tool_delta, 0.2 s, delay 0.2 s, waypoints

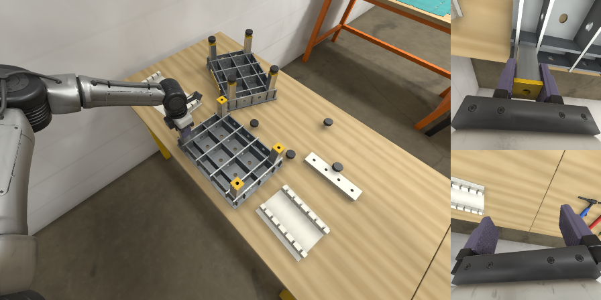R 539 401 53, 0 100 0, 92 0 -39, 94. L -158 593 427, 0 100 0, 66 0 -75, 32. Base. Head 23 60. Camera 710, 0 87 50, 100 0 0

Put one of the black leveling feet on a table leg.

R500500500 L500500501500500500520 B500500501 E498500
